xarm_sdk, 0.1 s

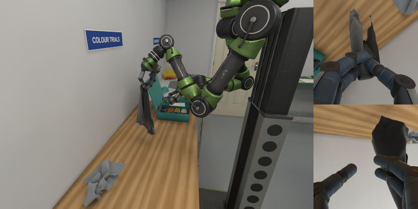R 421 -117 1103, 73 37 -57, -45 89 1, 27, tips 0 -23 145, 12 21 146, -12 21 146. L 518 63 1253, 23 -8 -97, 75 65 12, 0, tips 0 6 146, 12 -4 147, -12 -4 148. Base. Camera 290 879 1494, 19 -90 -38, -98 -20 0
right.set_servo_cartesian([421.4, -117.0, 1103.0, 179.5, 55.2, -153.8])
right.set_gripper_position(179)
right.move_thumb(0.0, -22.6, 145.2)
right.move_index(11.5, 20.7, 146.5)
right.move_middle(-11.5, 21.3, 146.3)
left.set_servo_cartesian([518.2, 63.0, 1252.8, 172.9, 12.1, 129.1])
left.set_gripper_position(0)
left.move_thumb(0.0, 6.3, 145.6)
left.move_index(11.5, -4.0, 147.0)
left.move_middle(-11.5, -4.0, 147.9)
base.move(0.0, 0.0, 0.0)

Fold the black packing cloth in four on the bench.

right.set_gripper_position(182)
right.move_thumb(0.0, -23.4, 145.8)
right.move_index(11.5, 20.5, 146.5)
right.move_middle(-11.5, 21.4, 146.4)
left.set_servo_cartesian([518.1, 63.0, 1252.9, 172.9, 12.1, 129.1])
left.move_thumb(0.0, -16.3, 132.7)
left.move_index(11.5, 14.2, 137.8)
left.move_middle(-11.5, 16.8, 137.1)
